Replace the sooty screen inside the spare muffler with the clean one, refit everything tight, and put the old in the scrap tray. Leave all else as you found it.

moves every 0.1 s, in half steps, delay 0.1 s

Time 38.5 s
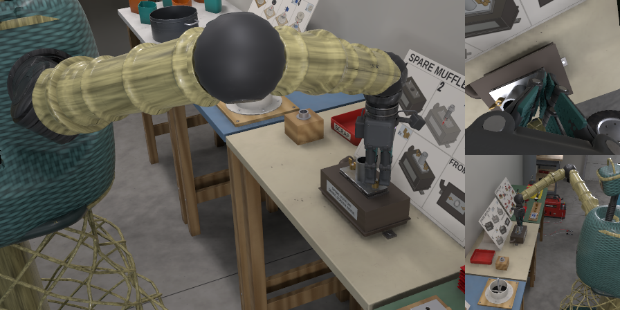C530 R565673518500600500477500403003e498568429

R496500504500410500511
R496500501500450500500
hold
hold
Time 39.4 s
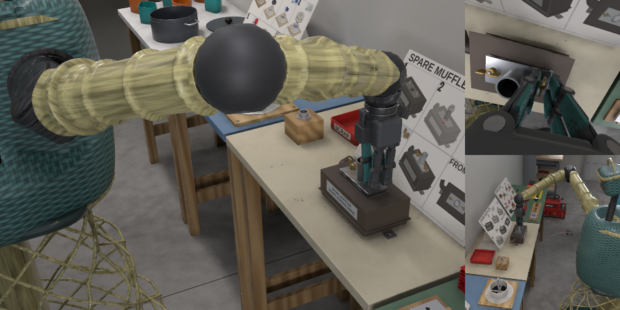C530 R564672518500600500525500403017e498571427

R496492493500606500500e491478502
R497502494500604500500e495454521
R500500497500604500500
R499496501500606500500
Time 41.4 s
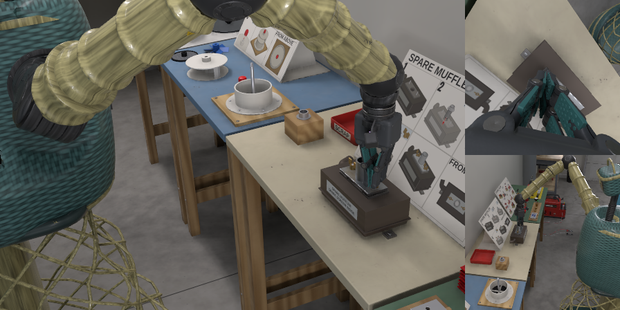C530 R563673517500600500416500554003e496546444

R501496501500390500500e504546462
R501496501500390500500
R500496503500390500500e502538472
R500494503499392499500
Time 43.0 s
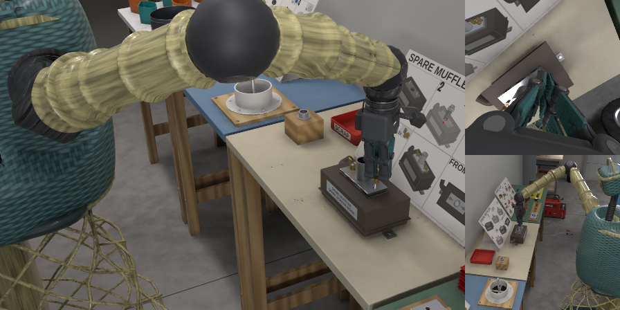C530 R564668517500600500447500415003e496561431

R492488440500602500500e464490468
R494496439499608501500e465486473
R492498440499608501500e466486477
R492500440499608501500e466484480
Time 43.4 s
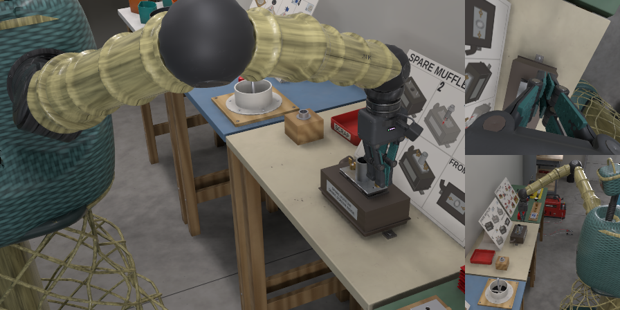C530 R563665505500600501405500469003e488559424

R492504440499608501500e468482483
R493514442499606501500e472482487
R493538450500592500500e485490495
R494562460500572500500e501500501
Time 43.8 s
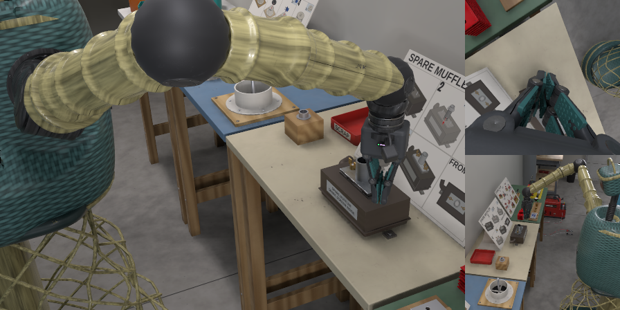C530 R561667492500600501412500547003e481556420

R496580477497542500500e521514508
R498588491497516500500e533524513
R500586500500504500500e536528513
R500574503e532526512
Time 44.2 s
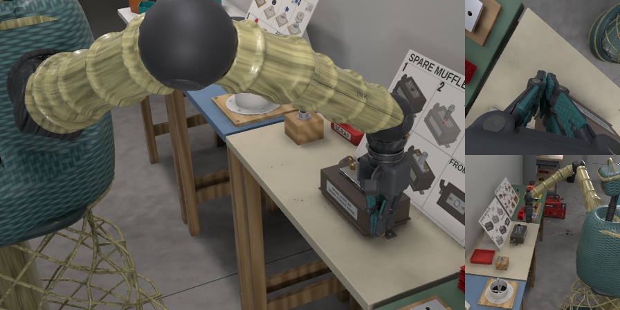C530 R560683487500600499433500574003e484559421

R499550501e521520508
R499528501e511512503
R499510501e504508499
R499504501499498499516
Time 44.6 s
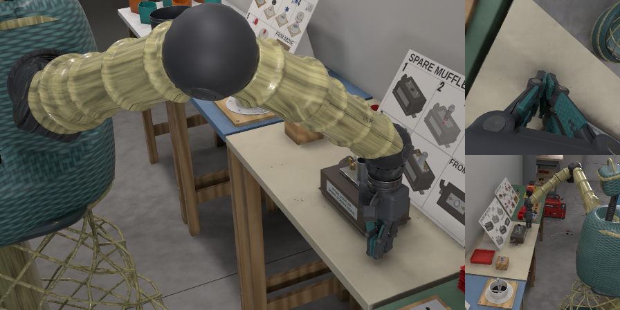C530 R560695487499600500434499575003e490563423

hold
R500504500500500500500
hold
hold
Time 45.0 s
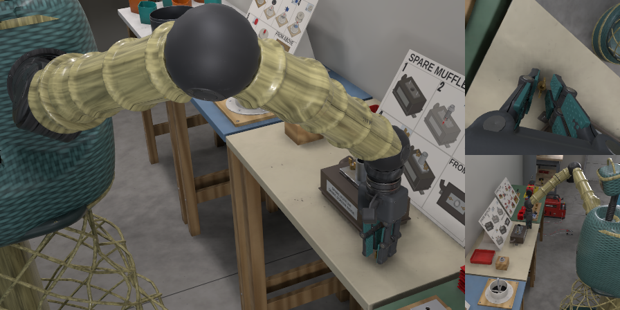C530 R560696487500600500433500575022e490563423

hold
R500498503
hold
hold
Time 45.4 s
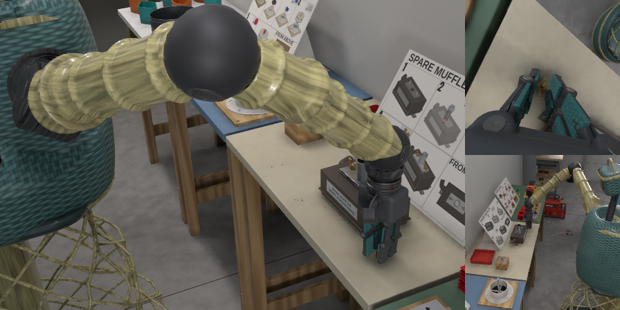C530 R560695487500600500433500575022e490563423

R499470501
R499438501
R499410501e460470482
R498396504500502500500e457468482
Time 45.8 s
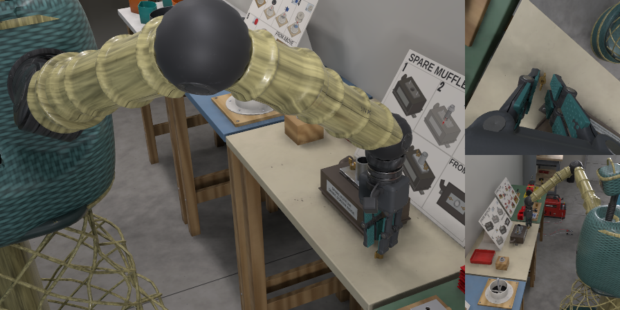C530 R560687487500600500433500575022e487560423

R498394515500516500500e465456499
R495400534500532503528e478442520
R494426562500560503500e501432552
R491454586500584500500e519424582
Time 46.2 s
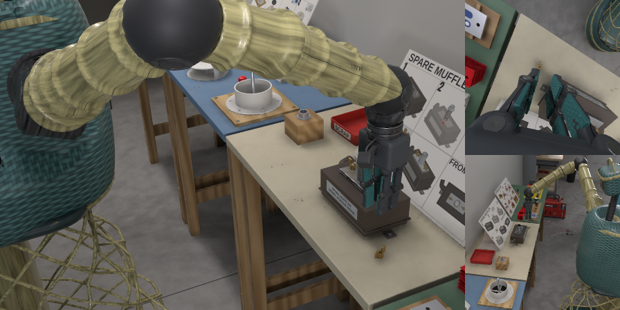C530 R560666491500600501447500585029e479551422

R489480596500596500500e530424602
R489492596500598500500e532426614
R489498596501598501500e531432622
R490498597501600501500e527436629
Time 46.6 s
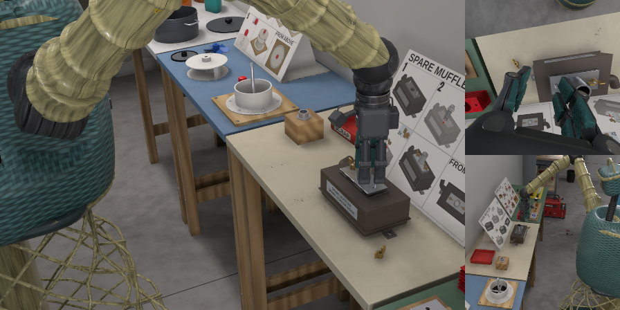C530 R558662511500600499515501599050e485535443

R490498600503602500500e521440637
R490498603501602499500e513444644
R488500589501590499500e507458628
R492500569501568499500
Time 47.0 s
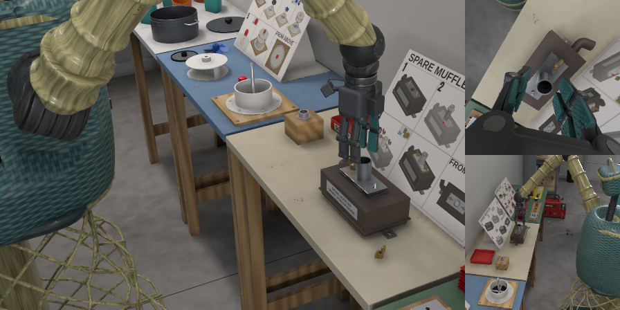C530 R556662532500600499578500562050e490521473

R495500539503542500500
hold
hold
R500500500500500500500
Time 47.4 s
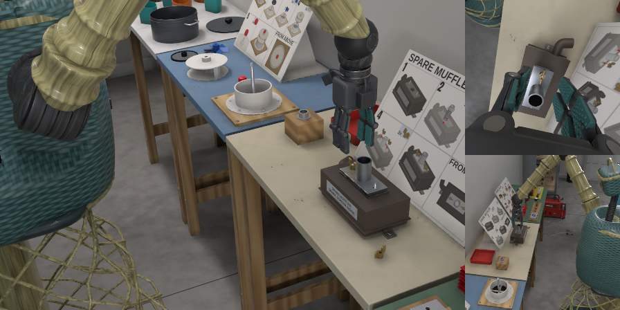C530 R555662539500600500592500540050e490517487

hold
R498498504500500500466
R499510501500502500500
R499530499500504500500
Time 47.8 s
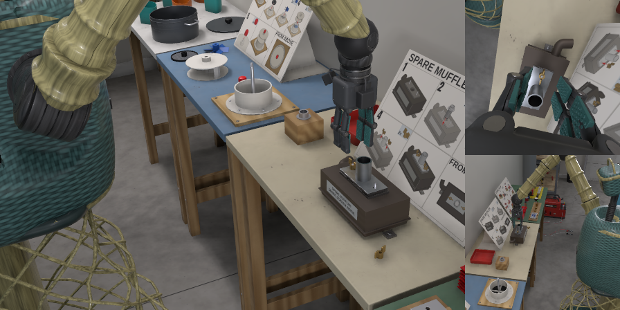C530 R555662539500600500592500540036e490517487

R500544500500506500500
R500546503e526520511
R499538501e522520507
R499528499e515514505
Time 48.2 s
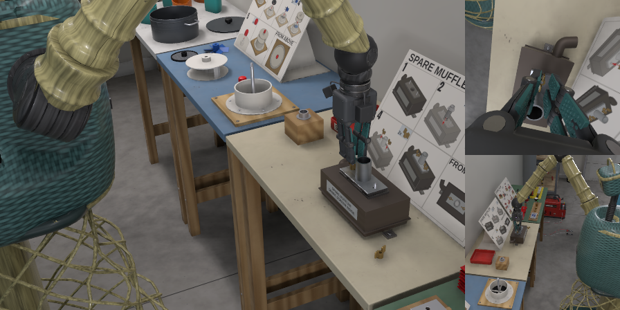C530 R555671539500600500593500537016e494520491

R500514500e508506506
R499504501e503500503
hold
R499500499500500500484
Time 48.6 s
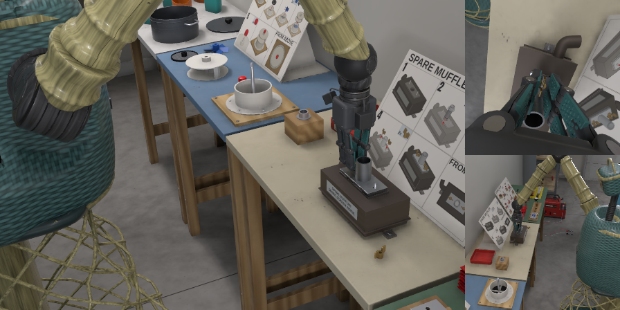C530 R555674539500600500593500537016e496522492

hold
hold
hold
hold
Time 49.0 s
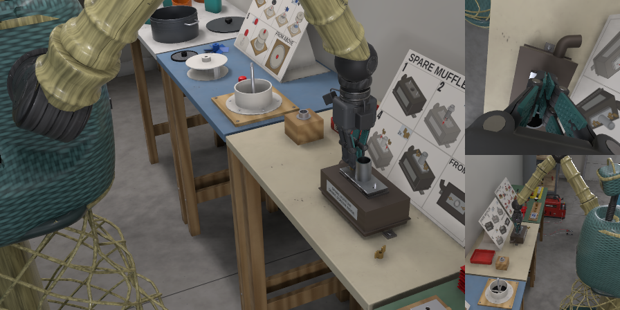C530 R555674539500600500593500537003e496522492

hold
R499498501500452500500
R499498501500404500500e514532429
R499500501500386500500e518544412
R499500501500384500500
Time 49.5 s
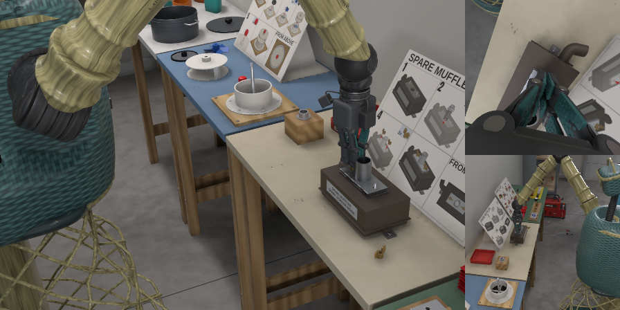C530 R555674539500600500575500566003e498525485

R499500501500384500500e516552416
R499500501500384500500
R499500501501384501500e514556426
R500500503501384501500
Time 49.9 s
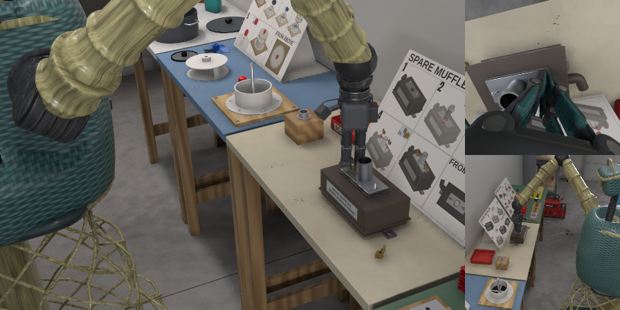C530 R555674539500600499500501600003e501535468

R500500503501386501500e513554440
R500500503500388500500
R498500504500390500500e510550454
R498500504500390500500
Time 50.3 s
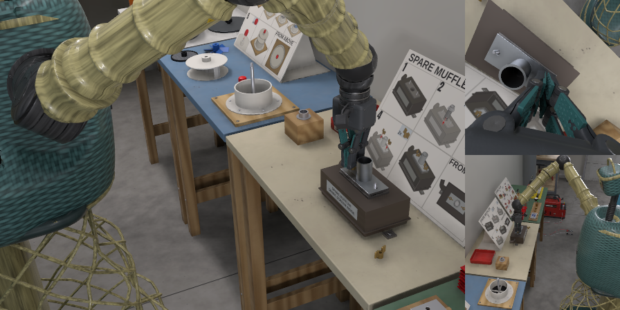C530 R555674539500600500425500566003e503545456

R497500503500390503500e508544464
R497500503499390501500
R497500503500390500500e507538472
R497500503500392500500
